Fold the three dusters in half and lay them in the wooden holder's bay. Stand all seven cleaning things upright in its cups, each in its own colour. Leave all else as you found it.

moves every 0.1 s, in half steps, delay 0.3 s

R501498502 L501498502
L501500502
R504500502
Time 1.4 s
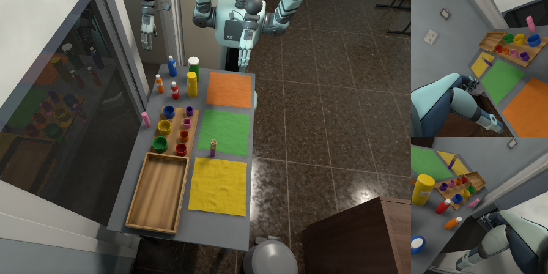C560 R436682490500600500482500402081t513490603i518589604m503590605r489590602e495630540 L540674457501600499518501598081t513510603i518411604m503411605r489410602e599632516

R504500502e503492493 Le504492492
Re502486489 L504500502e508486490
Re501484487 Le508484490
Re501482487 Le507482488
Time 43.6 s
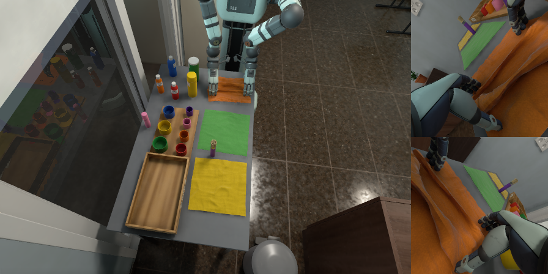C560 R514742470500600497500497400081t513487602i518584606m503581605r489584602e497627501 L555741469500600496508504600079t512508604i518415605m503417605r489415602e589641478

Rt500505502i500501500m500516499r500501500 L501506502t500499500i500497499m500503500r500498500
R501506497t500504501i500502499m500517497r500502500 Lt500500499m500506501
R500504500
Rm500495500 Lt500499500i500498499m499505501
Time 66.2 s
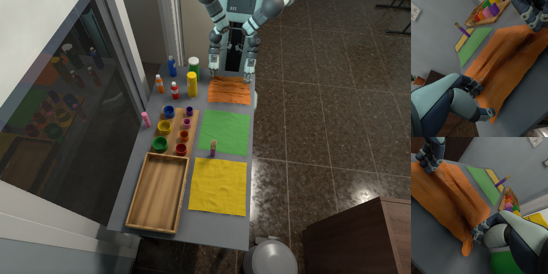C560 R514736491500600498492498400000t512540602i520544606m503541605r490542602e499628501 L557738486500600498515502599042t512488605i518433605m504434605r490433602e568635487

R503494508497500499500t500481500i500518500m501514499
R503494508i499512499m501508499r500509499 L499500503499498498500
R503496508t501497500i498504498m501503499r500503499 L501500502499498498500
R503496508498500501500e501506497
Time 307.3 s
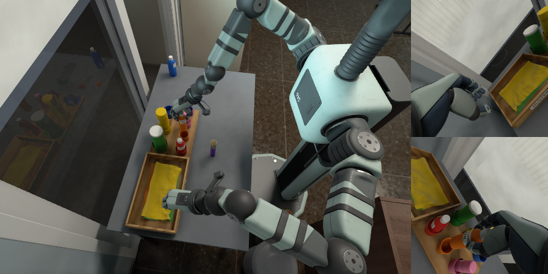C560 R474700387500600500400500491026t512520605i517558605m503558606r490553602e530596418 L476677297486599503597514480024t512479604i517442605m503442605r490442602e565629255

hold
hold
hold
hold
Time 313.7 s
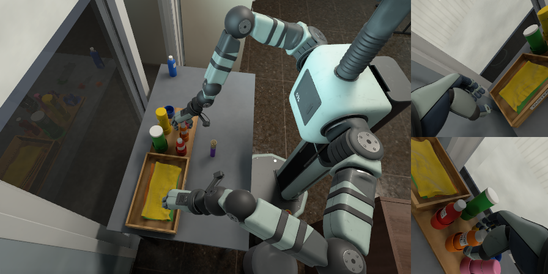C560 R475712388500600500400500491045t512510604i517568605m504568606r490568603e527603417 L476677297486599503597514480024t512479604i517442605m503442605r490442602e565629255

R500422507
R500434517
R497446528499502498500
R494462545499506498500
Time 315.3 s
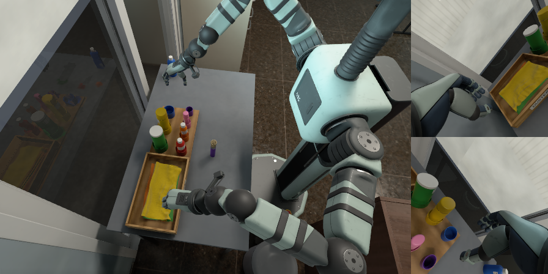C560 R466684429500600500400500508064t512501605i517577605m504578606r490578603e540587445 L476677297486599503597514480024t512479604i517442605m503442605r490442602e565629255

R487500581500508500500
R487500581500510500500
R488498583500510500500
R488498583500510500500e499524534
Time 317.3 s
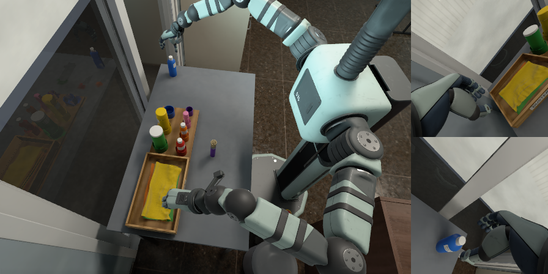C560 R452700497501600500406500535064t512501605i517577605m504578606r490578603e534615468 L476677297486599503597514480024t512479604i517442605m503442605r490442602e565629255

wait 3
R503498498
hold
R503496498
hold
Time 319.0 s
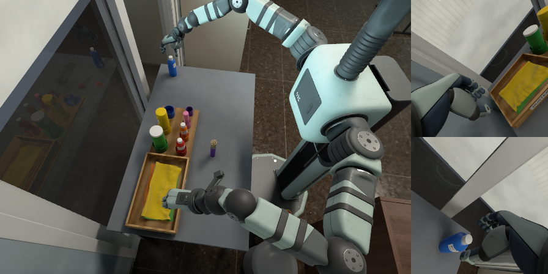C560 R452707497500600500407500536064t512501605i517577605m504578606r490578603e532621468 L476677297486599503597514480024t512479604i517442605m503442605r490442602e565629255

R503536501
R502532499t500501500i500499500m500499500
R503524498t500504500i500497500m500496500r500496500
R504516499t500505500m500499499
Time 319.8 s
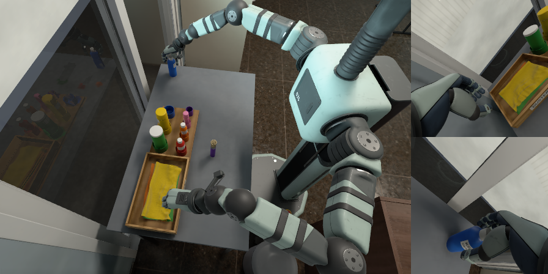C560 R452721497500600499407500536058t512504605i517574605m504576605r490575603e530632468 L476677297486599503597514480024t512479604i517442605m503442605r490442602e565629255

Rt500503500i500497500m500496500r500496500
Rt500504500i500495500m500495500r500496500
Rt500504500m500495500r500496500
Rt500504500i500495500m500495500r500495500
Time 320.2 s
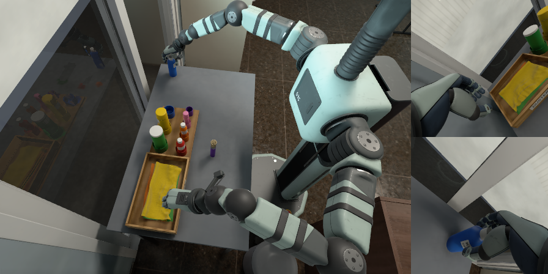C560 R452721497500600499407500536053t512508605i517572605m504574605r490574603e530632467 L476677297486599503597514480024t512479604i517442605m503442605r490442602e565629255

Rt500504500i500495500m500495500r500495500
Ri500495500m500495500r500495500
Rt500499500i500495500m500495500r500495500
Rt500502500i500498500m500499500r500494500
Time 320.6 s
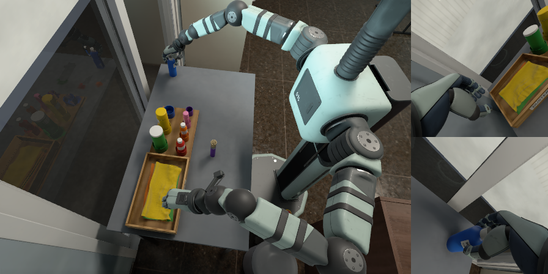C560 R452721497500600499407500536043t512511605i517566605m504568605r490568602e530632467 L476677297486599503597514480024t512479604i517442605m503442605r490442602e565629255

Rt501511498i500496499m500499499
Rt501519497i500493499m500498499
Rt501520496i500491498m500496499
Ri500488498m500493499r500499500
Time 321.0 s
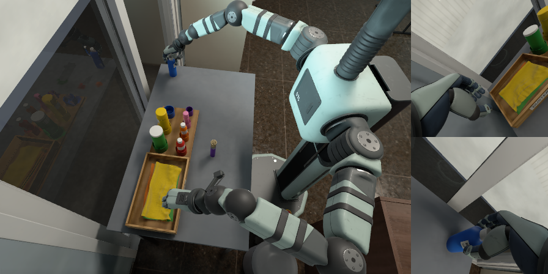C560 R452721497500600499407500536040t512511605i517564606m504564606r490562603e530632467 L476677297486599503597514480024t512479604i517442605m503442605r490442602e565629255

Ri500487497m500492498r500497500
hold
Rt502518496
hold
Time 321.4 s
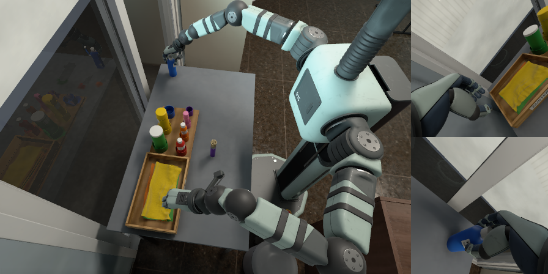C560 R452721497500600499407500536037t512515604i518564605m504565605r490560602e530632468 L476677297486599503597514480024t512479604i517442605m503442605r490442602e565629255

hold
R503486498
R503472498
R503452501
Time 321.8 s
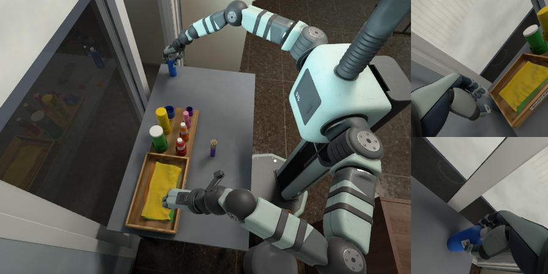C560 R452721497500600499407500536037t513514604i518563605m503564605r490558603e530632468 L476677297486599503597514480024t512479604i517442605m503442605r490442602e565629255

R504436499
R503428493
R502428489
R503438479
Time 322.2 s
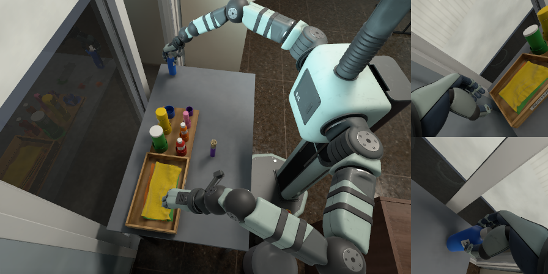C560 R452714497500600500407500536037t513515604i518563605m503564605r490558603e532624468 L476677297486599503597514480024t512479604i517442605m503442605r490442602e565629255

R504450466500498500500
R504466452500496500500
R503476440500494500500
R503484430500494500500
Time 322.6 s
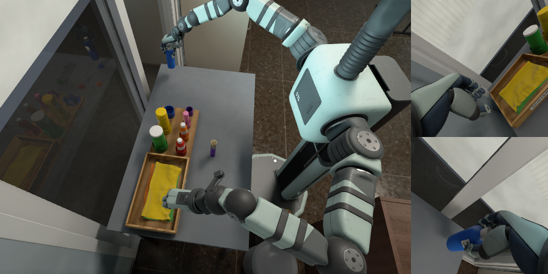C560 R452701494500600500407500536037t513515604i518563605m503564605r490558603e534613467 L476677297486599503597514480024t512479604i517442605m503442605r490442602e565629255

R503488423500494500500
R505492422499492498500e494482477
R503492423499492498500
R503492423500494500500
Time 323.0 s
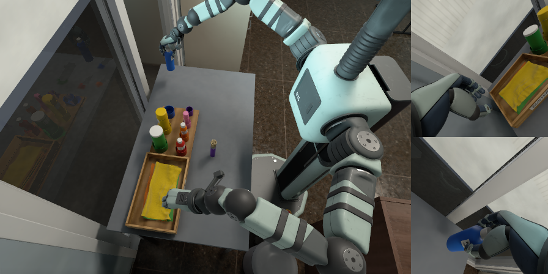C560 R452696480500600500405500532037t513515604i518563605m503564605r490558603e534606462 L476677297486599503597514480024t512479604i517442605m503442605r490442602e565629255

R503496423500494500500
R502498421498494501500
R502498424500494500500
R500500422500492500500
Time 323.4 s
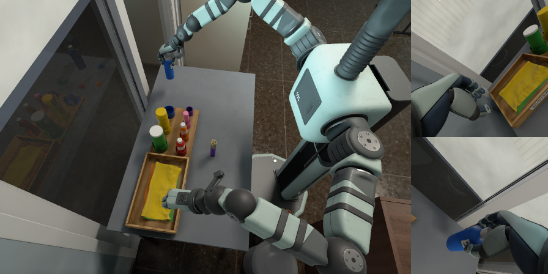C560 R453695463500600500404500527037t513515604i518563605m503564605r490558603e533602456 L476677297486599503597514480024t512479604i517442605m503442605r490442602e565629255

R502502424500494500500
R503502426500494500500
R502502424498494501500
R502502424498494501500
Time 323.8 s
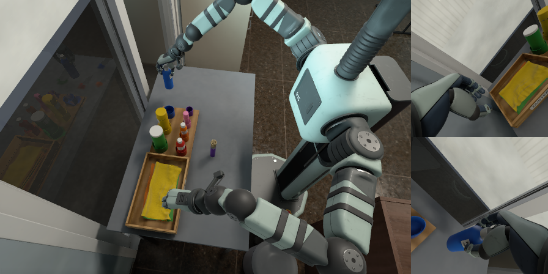C560 R453696447500600500402500522037t513515604i518563605m503564605r490558603e530600448 L476677297486599503597514480024t512479604i517442605m503442605r490442602e565629255

R501504427500494500500
R502516443500494500500
R501528463
R502530484500498500500
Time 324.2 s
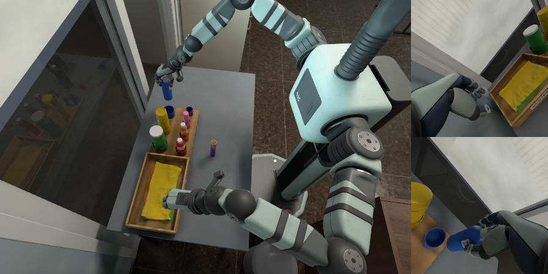C560 R453697430500600499401500517037t513515604i518563605m503564605r490558603e528600440 L476677297486599503597514480024t512479604i517442605m503442605r490442602e565629255

R502524499
R502514503
hold
hold
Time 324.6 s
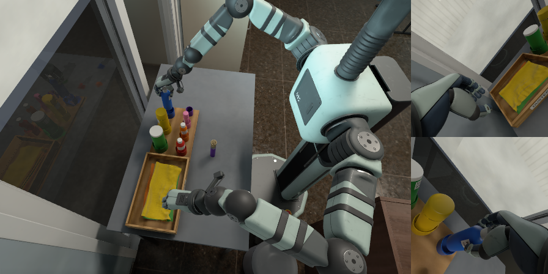C560 R453703423501600500401501515037t513515604i518563605m503564605r490558603e525604436 L476677297486599503597514480024t512479604i517442605m503442605r490442602e565629255

hold
hold
R502498503
R503498505
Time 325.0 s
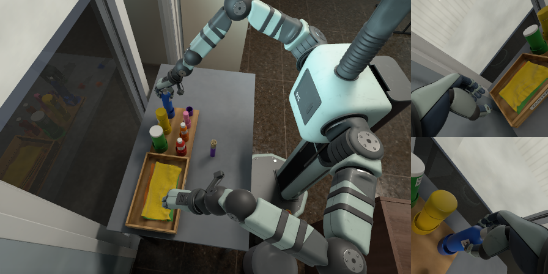C560 R453704423500600499401500515037t513515604i518563605m503564605r490558603e525605436 L476677297486599503597514480024t512479604i517442605m503442605r490442602e565629255

R503498505
hold
hold
hold
R501500502
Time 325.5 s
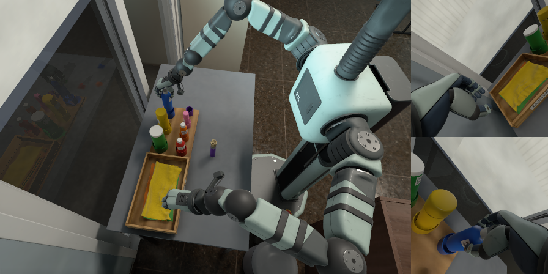C560 R453704423500600499401500515037t513515604i518563605m503564605r490558603e525605436 L476677297486599503597514480024t512479604i517442605m503442605r490442602e565629255

R501504504
R501506504
R501508504
R501508502
R503510501
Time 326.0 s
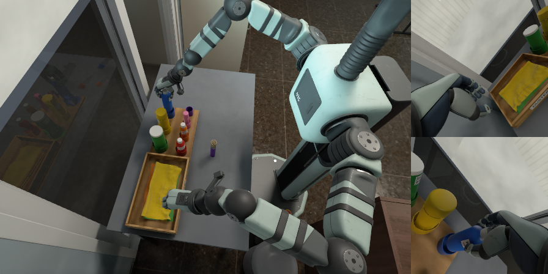C560 R453705424500600500401501515037t513515604i518563605m503564605r490558603e525606436 L476677297486599503597514480024t512479604i517442605m503442605r490442602e565629255

R503508501
R503508501
R503508501
R503508501
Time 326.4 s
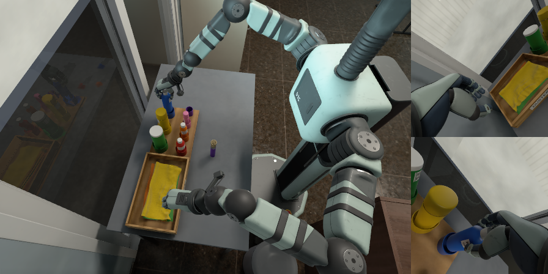C560 R453708424501600499401501515037t513515604i518563605m503564605r490558603e524608436 L476677297486599503597514480024t512479604i517442605m503442605r490442602e565629255

R501508502
R501510502
R504510502
R504508502
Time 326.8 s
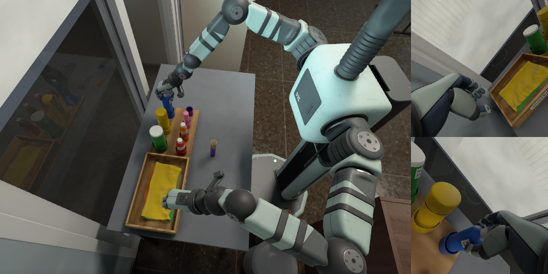C560 R453710424500600499401500515037t513515604i518563605m503564605r490558603e523609436 L476677297486599503597514480024t512479604i517442605m503442605r490442602e565629255

R504508502
R503508501
R501508502
R501508502t500519496i498488498m501494499
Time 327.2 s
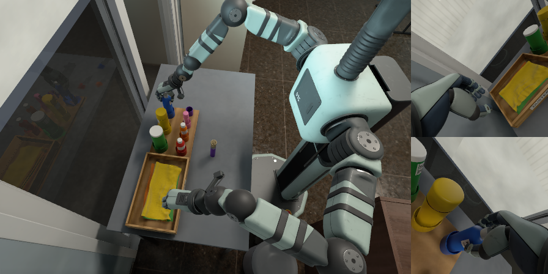C560 R453712424500600499401501515037t513515604i518563605m503564605r490558603e523611436 L476677297486599503597514480024t512479604i517442605m503442605r490442602e565629255

R501508502
R503508501
R504508502
R504506502
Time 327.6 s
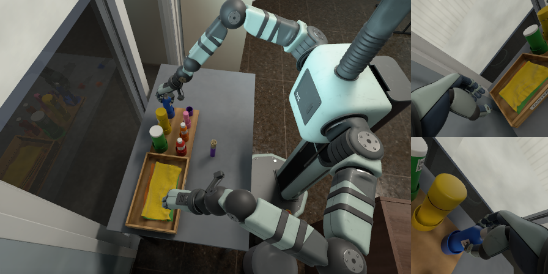C560 R453715424500600499401501515037t513515604i517563605m504564605r490558603e522613436 L476677297486599503597514480024t512479604i517442605m503442605r490442602e565629255

R503504501
R503502501
R503502501
R502504503
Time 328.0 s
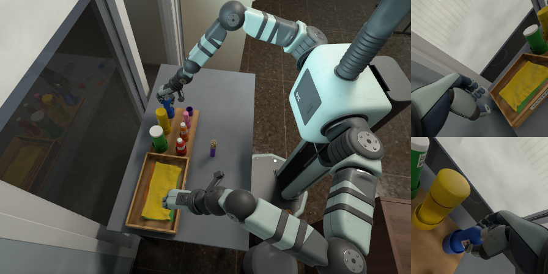C560 R453717424500600499401501515037t512515604i517564605m504565605r490558603e522614435 L476677297486599503597514480024t512479604i517442605m503442605r490442602e565629255

R501498502
R502498503
hold
hold
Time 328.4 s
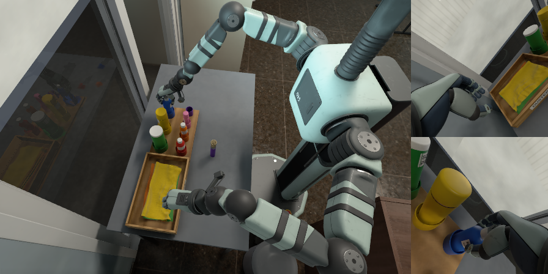C560 R453717423500600499401500515037t512515604i517563605m504564605r490558603e521615435 L477677297486599503597514480024t512479604i517442605m503442605r490442602e565629255

hold
hold
Rt501517497i500489498r500499499
Rt500508499i500495499m500497499r500499500
Rt500499500i500501500m500501500r500501500
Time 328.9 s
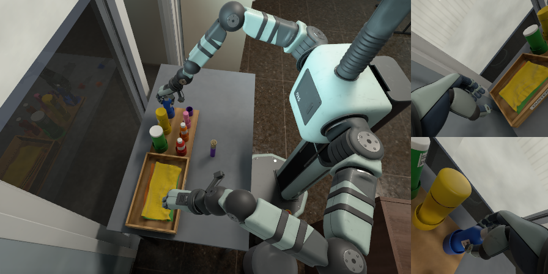C560 R453717424500600499401500515038t512514604i517564605m504565605r490557602e521614435 L476677297486599503597514480024t512479604i517442605m503442605r490442602e565629255

hold
Rm500501500r500502500
Rt499500500i500501500m500501500r500502500
Rt500499500i500502500m500502500r500503500
Rt500495500i500506500m500505500r500506500
Rt500491500i500508500m500508500r500512500
Rt500494500m500506500r500512500
Ri501503500
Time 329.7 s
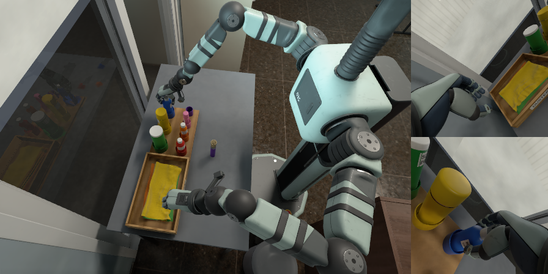C560 R453717424500600499401500515045t512511605i517568605m504568605r490562602e521614435 L476677297486599503597514480024t512479604i517442605m503442605r490442602e565629255

hold
hold
R503492501
R503482501
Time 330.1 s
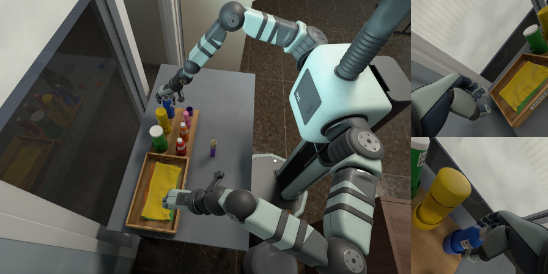C560 R453717424500600499401500515056t512505605i518574605m504574605r490574602e521614435 L476677297486599503597514480024t512479604i517442605m503442605r490442602e565629255

R504464502
R504448502t500501500m499499500
R501436502t500504500i500496500m499496500r500497500
R503432501i500498500m500499500r500496500
R504432499t501500500i499500500r500500499
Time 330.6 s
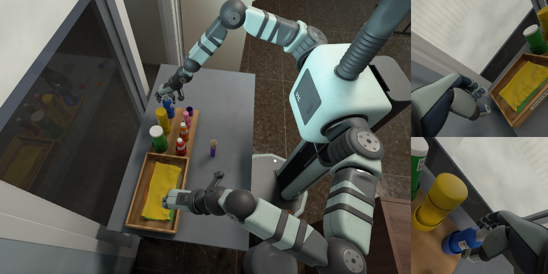C560 R453712424500600499401500515056t512505605i518574605m504574605r490574602e523609436 L476677297486599503597514480024t512479604i517442605m503442605r490442602e565629255

R506436498t500502500i500498500m500498500r500499500
R510444493t500506500i500496500
R516450484t500499500i501500500m500499500r500499500
R525462476500496500500t500499500i500500499m500499500
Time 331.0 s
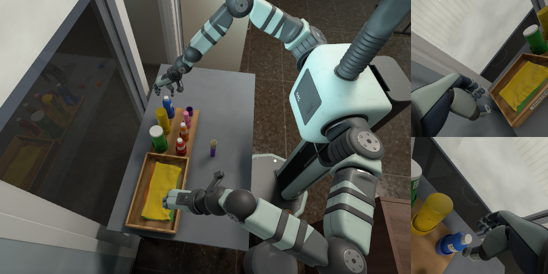C560 R453698423500600500401500515052t513507605i517572605m504572605r490572602e528599437 L476677297486599503597514480024t512479604i517442605m503442605r490442602e565629255

R533474470500490500500t500499500i500501500r500499500
R539484461500488500500i500499500
R545492455500488500500
R548496453500488500500
